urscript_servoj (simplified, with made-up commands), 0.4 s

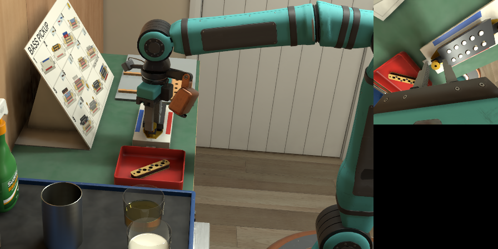R joints -1 -5 107 0 78 -163, 603 6 63, 0 0 -100, -28 -96 0, 33. Camera 448 1371 858, 4 -86 -50, -99 -9 7
servoj([-0.0107, -0.0878, 1.8648, 0.0017, 1.3578, -2.8507])
rq_move(177)

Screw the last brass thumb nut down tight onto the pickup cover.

servoj([-0.0132, -0.0861, 1.8631, -0.0026, 1.3616, -2.9080])
